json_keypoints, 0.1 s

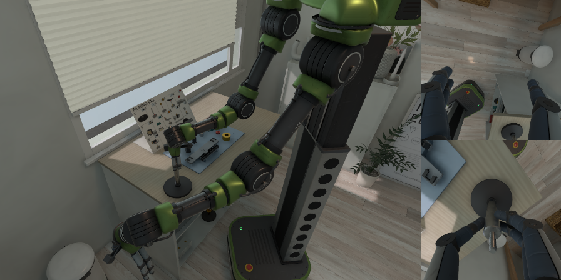R 545 -56 957, 0 0 -100, -17 99 0, 15, tips 0 -17 143, 12 14 145, -12 17 146. L 671 438 1020, 9 3 -99, 79 -61 6, 126, tips 0 75 145, 12 -74 147, -12 -74 147. Base. Camera 465 862 1803, -7 -79 -60, -100 9 1
{"right": {"points": [545.3, -56.0, 1077.3, 548.0, -73.4, 957.3, 542.0, -39.0, 957.2], "thumb": [0.0, -16.6, 143.5], "index": [11.5, 14.2, 144.7], "middle": [-11.5, 16.7, 145.7]}, "left": {"points": [659.2, 434.0, 1139.2, 728.5, 393.5, 1023.9, 612.7, 482.1, 1015.6], "thumb": [0.0, 75.2, 145.4], "index": [11.5, -74.1, 146.5], "middle": [-11.5, -74.1, 146.5]}, "base": [0.0, 0.0, 0.000]}

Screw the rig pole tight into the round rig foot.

{"right": {"points": [546.9, -55.9, 1078.5, 542.0, -75.6, 958.7, 550.0, -38.7, 958.2], "thumb": [0.0, -18.6, 143.5], "index": [11.5, 16.2, 144.7], "middle": [-11.5, 18.7, 145.7]}, "left": {"points": [659.6, 433.6, 1139.0, 729.0, 393.1, 1023.7, 613.2, 481.8, 1015.5]}, "base": [0.1, 0.0, 0.000]}
